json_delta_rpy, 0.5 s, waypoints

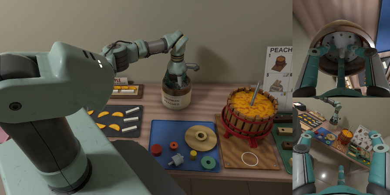R 342 -318 1214, 47 82 -33, 84 -52 -11, 142, tips 0 -82 147, 71 41 147, -71 41 147. L 614 380 884, -1 -1 -100, -45 -89 1, 33, tips 0 26 146, 20 -12 146, -21 -12 146. Base. Camera 38 -217 1606, 39 60 -70, 79 -60 -7

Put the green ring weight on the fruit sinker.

{"right": {"position": {"x": -0.1, "y": 0.0, "z": -0.1}, "rotation": {"roll": 0.0, "pitch": -0.1, "yaw": 0.0}}, "left": {"position": {"x": -1.6, "y": -4.0, "z": 19.4}, "grip": 0.30, "thumb": {"thumb_x": 0.0, "thumb_y": 3.3, "thumb_z": 0.0}, "index": {"index_x": 5.9, "index_y": -3.3, "index_z": 0.6}, "middle": {"middle_x": -4.2, "middle_y": -2.7, "middle_z": 0.0}}, "base": {"forward": -0.3, "left": -0.1, "turn_left": 0.0}}
